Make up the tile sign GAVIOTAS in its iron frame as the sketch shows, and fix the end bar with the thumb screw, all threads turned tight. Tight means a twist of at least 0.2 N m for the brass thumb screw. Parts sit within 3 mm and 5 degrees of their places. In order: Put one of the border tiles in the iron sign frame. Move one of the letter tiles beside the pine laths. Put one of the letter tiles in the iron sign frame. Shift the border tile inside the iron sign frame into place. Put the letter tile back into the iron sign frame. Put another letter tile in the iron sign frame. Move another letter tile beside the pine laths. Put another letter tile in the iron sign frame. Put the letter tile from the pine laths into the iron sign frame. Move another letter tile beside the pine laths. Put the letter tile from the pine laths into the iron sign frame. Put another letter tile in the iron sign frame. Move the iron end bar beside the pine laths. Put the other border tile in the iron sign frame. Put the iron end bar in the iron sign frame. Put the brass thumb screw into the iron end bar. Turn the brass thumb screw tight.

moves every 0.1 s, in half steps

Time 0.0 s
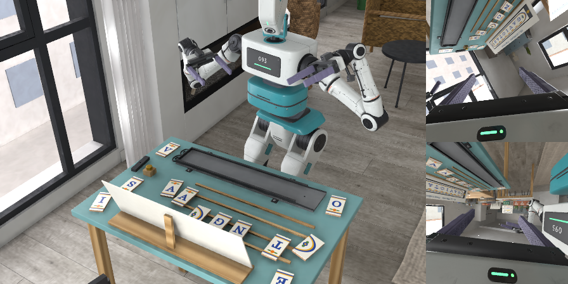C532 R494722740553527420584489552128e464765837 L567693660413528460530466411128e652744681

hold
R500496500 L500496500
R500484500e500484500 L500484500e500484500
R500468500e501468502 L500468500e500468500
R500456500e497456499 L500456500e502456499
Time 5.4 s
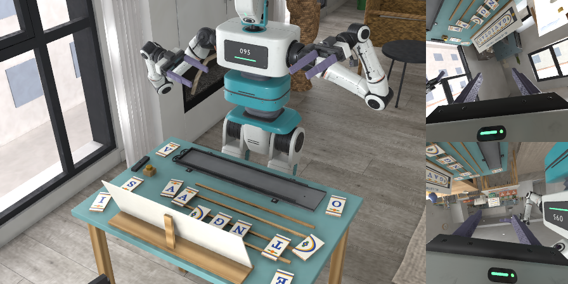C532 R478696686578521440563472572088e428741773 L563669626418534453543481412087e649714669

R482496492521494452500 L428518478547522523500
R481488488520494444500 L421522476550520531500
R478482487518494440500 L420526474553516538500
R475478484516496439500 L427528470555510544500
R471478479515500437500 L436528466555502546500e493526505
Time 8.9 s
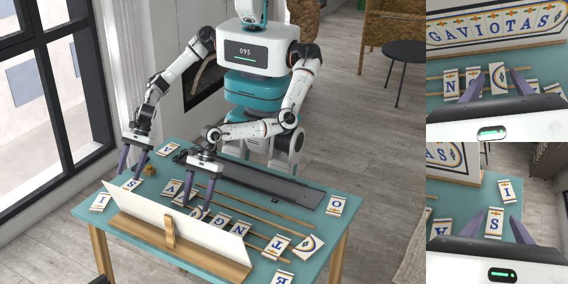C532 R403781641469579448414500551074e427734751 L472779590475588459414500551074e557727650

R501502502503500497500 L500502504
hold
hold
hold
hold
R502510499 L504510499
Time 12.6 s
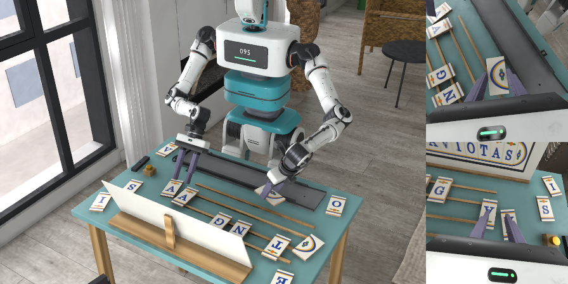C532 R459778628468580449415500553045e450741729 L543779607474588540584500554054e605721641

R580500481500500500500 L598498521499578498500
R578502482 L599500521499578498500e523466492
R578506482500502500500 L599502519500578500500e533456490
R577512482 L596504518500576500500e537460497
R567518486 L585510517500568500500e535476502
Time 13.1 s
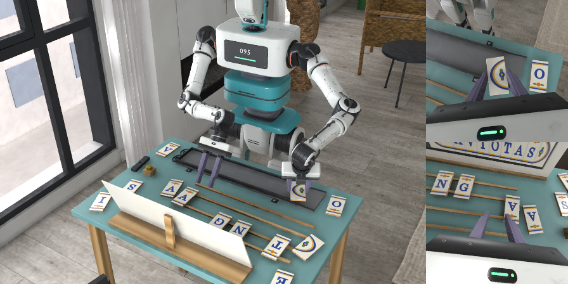C532 R481780622467580449416500554045e465740719 L570779613508589546598500482054e612712640

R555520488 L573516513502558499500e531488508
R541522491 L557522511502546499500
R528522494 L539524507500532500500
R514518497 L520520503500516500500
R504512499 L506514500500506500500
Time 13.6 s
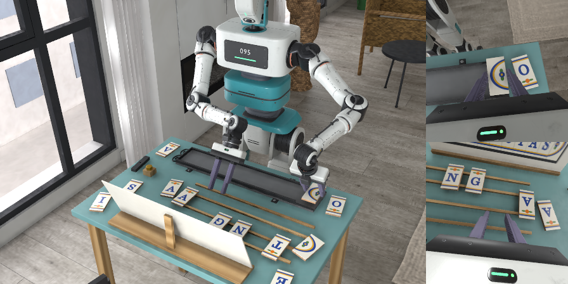C532 R491785620467580449416500554045e473740717 L583785615525588540585500447054e618711642

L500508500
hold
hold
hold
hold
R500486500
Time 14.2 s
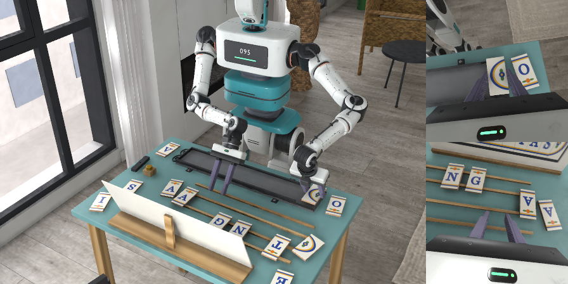C532 R491786620468580449416500554045e473741717 L584786615525588540584500446054e618712642

R496474501
R476466505
R452466509500498500529
R426478514500496500500
R411492518500494500500e426502532
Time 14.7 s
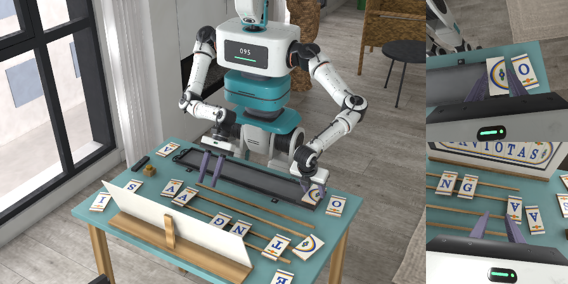C532 R481778622469580448415500552045e465741720 L584786615525588540584500446054e618712642

R403500519500494500500
R401500520500496500500
R403502519502496499500
R403500519500494500500
R403500519500494500500
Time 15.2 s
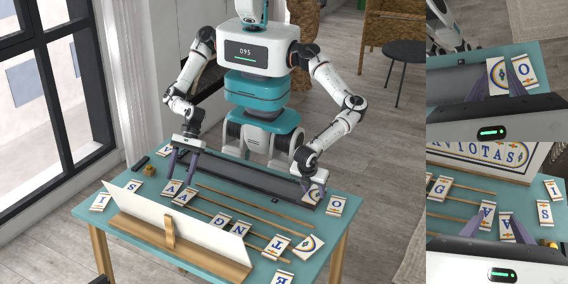C532 R454778627472580447412500547074e446741731 L584786615525588540584500446054e618712642

R401502520500496500500
R401500520500496500500e447482541
R403500519500494500500
R403498519
R404500518500496500500
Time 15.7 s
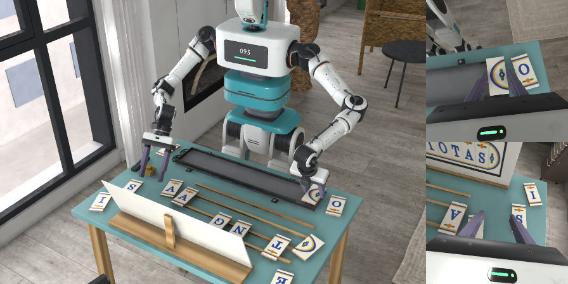C532 R427778633474580446410501543074e433736743 L584786615525588540584500446054e618712642

R413500517501494502500
R426500514
R442500511500498500500
R457502510500498500500
R472504506
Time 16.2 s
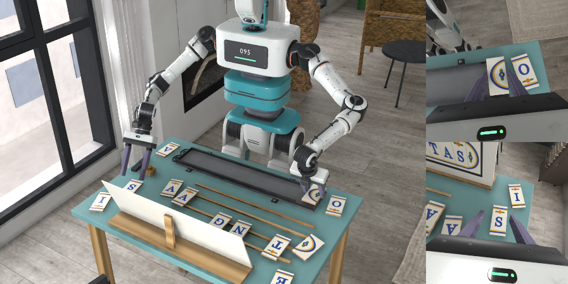C532 R407779637476580445408500540074e427733749 L584786615525588540584500446054e618712642

R486504503
hold
hold
R500500500
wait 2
R497512497
R494526496
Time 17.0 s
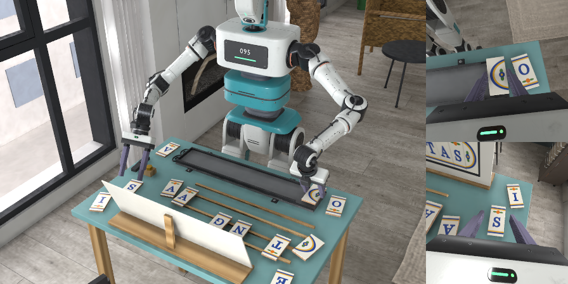C532 R406780637476580445408500540074e427733749 L584786615525588540584500446054e618712642

R492536496
R492540496
R497538497
R497530499498500501500
R500518500
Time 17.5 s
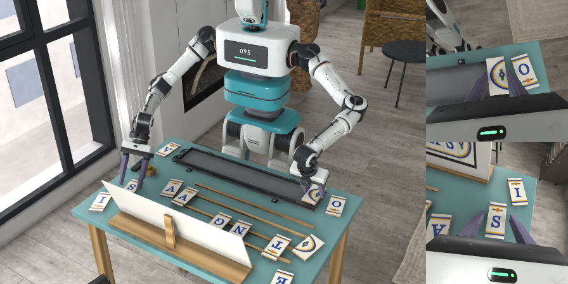C532 R405789636476580445408500540074e429736748 L584786615525588540584500446054e618712642

R500510500
hold
R500502500
R502500499500500500471
hold
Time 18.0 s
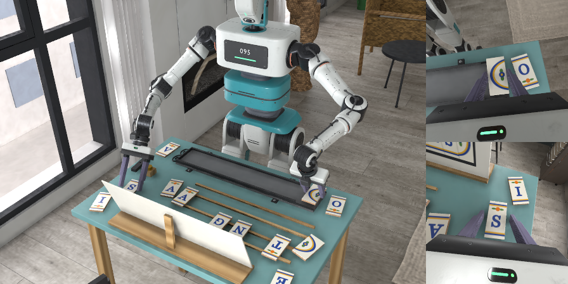C532 R405791636476580444408500540074e430736748 L584786615525588540584500446054e618712642

R500500500
hold
hold
hold
R500498500
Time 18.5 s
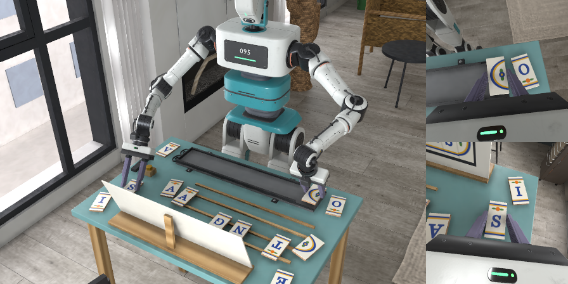C532 R405791636476580444408500540054e430736748 L584786615525588540584500446054e618712642

R500486500
R502468499
R512450498e487482499
R528440494
R560456490500502500500
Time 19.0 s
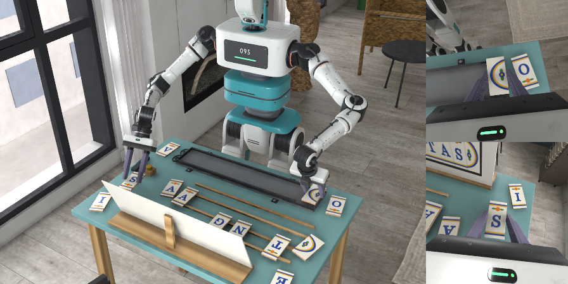C532 R408782635476579444408500540054e428733748 L584786615525588540584500446054e618711642

R592476483500506500500
R606492480500506500500
R608496479500506500500
R608500481500506500500
R608500481499504498500
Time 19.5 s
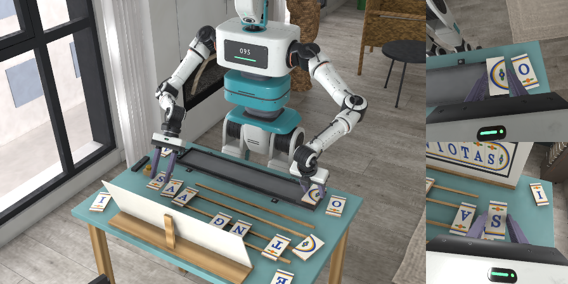C532 R435778630472579446411500545054e437738739 L584786615525588540584500446054e618712642

R606500482501504497500e546510457
R606500482500506500500e551506453
R606498482500506500500e559508452
R608500481500504500500e564506455
R606502480500504500500e569502455
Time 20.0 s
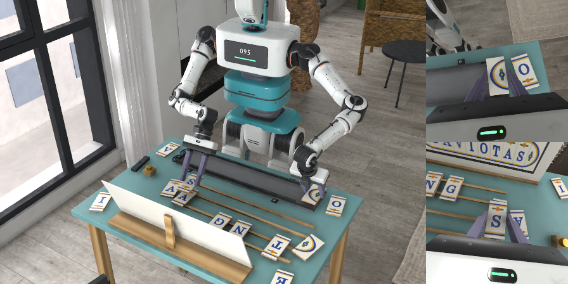C532 R468778624470580448413500550054e453741726 L584786615525588540584500446054e618712642

R604506481500504500500e572498458
R593514485499504498500e567500467
R579520488499504498500e559500476
R559524491e545500483
R540524494500500500500
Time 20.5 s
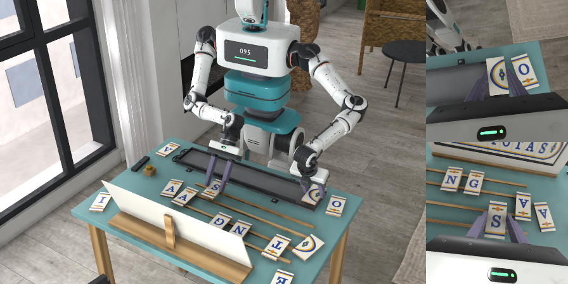C532 R489783621468580449415500553054e470740718 L584786615525588540584500446054e618712642

R520520497
R508514499
hold
hold
R500500500500502500500
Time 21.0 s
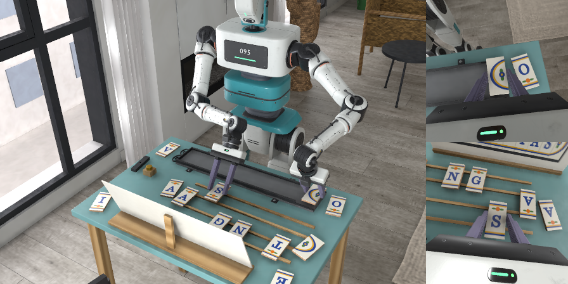C532 R491786620468580449415500553054e472741718 L584786615525588540584500446054e618712642

hold
hold
hold
R500504500 L501506502
R499510498 L501512502
R499512498 L499516503
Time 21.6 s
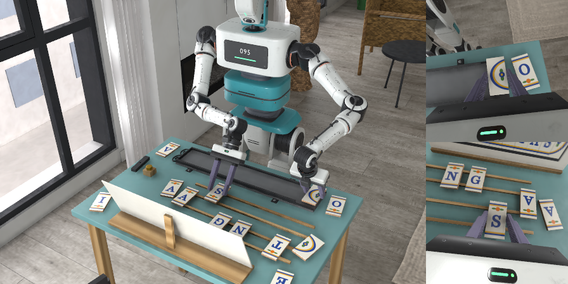C532 R491787620468580449416500554054e473741718 L584787616525588540584500446054e618712642

R500512500 L497516503
R501508502 L496512501
R500504500500500500513 L496510501500500500510
L496510501500500500506
hold
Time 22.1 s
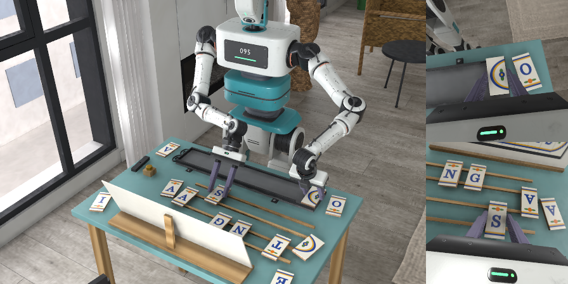C532 R491789620468580449416500554064e473741718 L584789616526588540584500446054e617713642

hold
hold
hold
L498502501
L493502505
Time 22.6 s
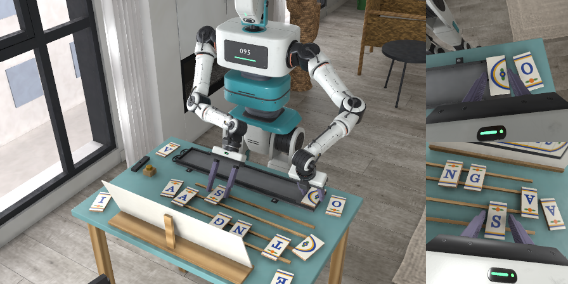C532 R491789620468580449416500554067e473741718 L583790616526588540584500446060e617713642

L485502510
R500502500 L473502519
L464502524
L458502526
L455502529
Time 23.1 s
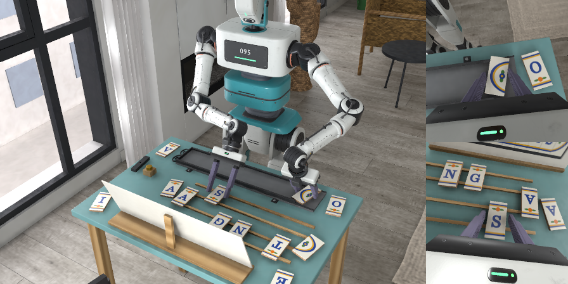C532 R491789620468580449416500554067e473741718 L577789620527588538584497446063e615715641

L450504533501500504500
L449506540
L452508543
L456508542
L463510539
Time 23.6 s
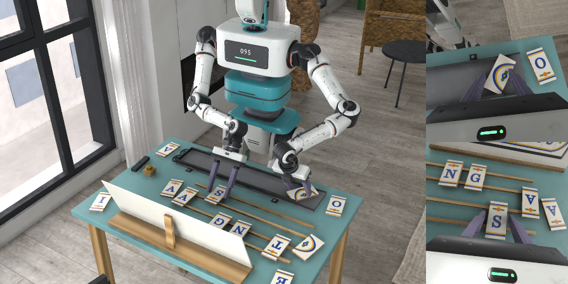C532 R492789620468580449416500554067e474741718 L571789621531589534582494443067e612715640

hold
L494516517
hold
hold
hold
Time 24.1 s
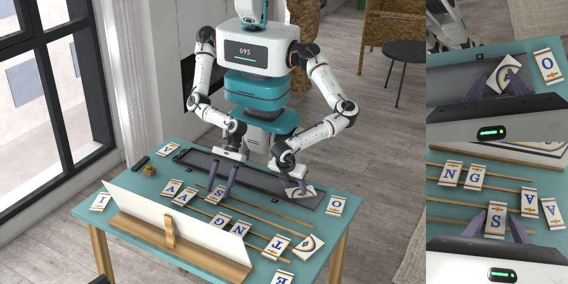C532 R491789620468580449416500554067e473741718 L568788624528589536583497445062e611716641

R500492500 L500502513
R500482500 L499486513506494504500e510490498
R500470500 L490462508506484504500e510472492
R498460501500500500503 L477444500503472503510e503470490
R490452508 L457454499503450501500e498482494
